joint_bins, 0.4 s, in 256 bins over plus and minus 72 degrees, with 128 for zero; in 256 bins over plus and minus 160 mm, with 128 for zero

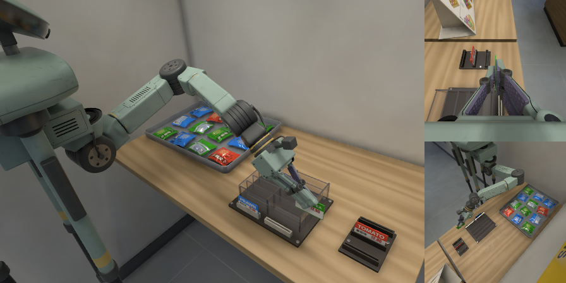R joints -4 108 88 114 98 40 -33, 484 -553 970, 2 -77 -64, -100 -1 -1, 1. Torso joints 618. Base. Camera 41 -764 1438, 55 65 -53, 70 -70 -12

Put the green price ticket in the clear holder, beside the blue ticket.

112 124 131 151 145 124 116 0 128 128 128 128
